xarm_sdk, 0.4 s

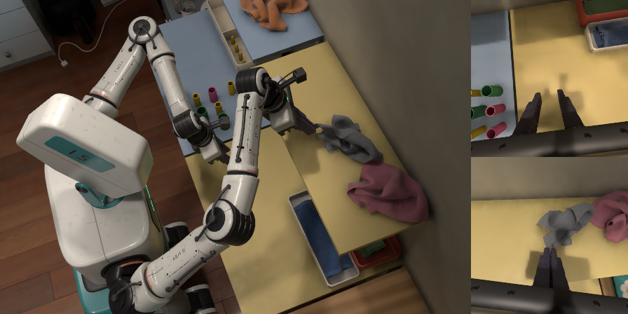R 583 -9 401, 49 -12 -86, -23 -97 1, 2. L 391 141 131, 35 0 -94, 0 -100 1, 36. Base. Camera 267 -600 1515, 9 46 -88, 93 -35 -9
right.set_servo_cartesian([583.4, -9.2, 401.2, 179.6, -30.3, -13.2])
right.set_gripper_position(12)
left.set_servo_cartesian([391.4, 141.0, 131.0, 179.7, -20.3, 0.2])
left.set_gripper_position(237)
base.move(0.0, 0.0, 0.0)

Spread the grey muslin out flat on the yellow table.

right.set_servo_cartesian([572.5, -6.0, 435.0, 179.8, -30.1, -11.2])
right.set_gripper_position(2)
left.set_servo_cartesian([391.5, 140.9, 131.0, 179.7, -20.3, 0.2])
base.move(0.2, 0.0, 0.0)
